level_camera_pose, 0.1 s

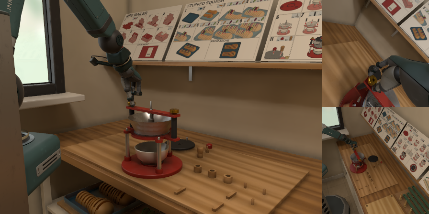R -104 158 957, 0 100 0, 53 0 85, 3, tips 0 34 124, 30 59 125, 7 44 69. Base. Camera 382, 0 18 98, 100 0 0
R474540489500600500553500585003t500500500i500500500m500500500 B500500500

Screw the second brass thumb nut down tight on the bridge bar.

R474539489500600500553500585000t508505500i496493498
